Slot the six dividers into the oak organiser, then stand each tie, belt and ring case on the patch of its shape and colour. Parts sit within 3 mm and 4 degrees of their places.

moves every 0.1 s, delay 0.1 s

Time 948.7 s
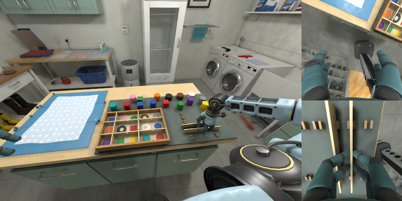C541 R580635339500600500512500401001t519491631i519508632m481507632r481490631e616546281 L400562271500600500589500545112t519566631i519434631m481434631r481566631e381534202 E474541

Rt500527482i500462470m500462470r500537471
R500495499t500526483i500464472r500536472
R500487499
R500476499500499499500t500525484r500535473
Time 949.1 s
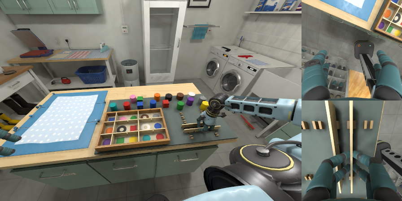C541 R580634339500600500512500401000t519492630i519507631m481506631r481492630e616545280 L400562271500600500589500545112t519566631i519434631m481434631r481566631e381534202 E474541

R498464499500498500500
R491457500500492500500
R479456501500482500500
R467461502500473500500
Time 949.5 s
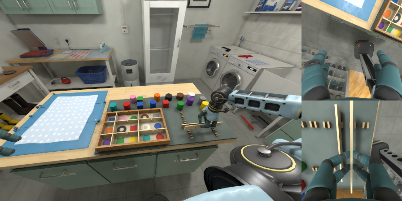C541 R578622339500600500519500402000t519493630i519507631m481506631r481492630e617543278 L400562271500600500589500545112t519566631i519434631m481434631r481566631e381534202 E474541

R455469504500467500500
R448478505500465500500
R444486505500463500500
R441491505500463500500
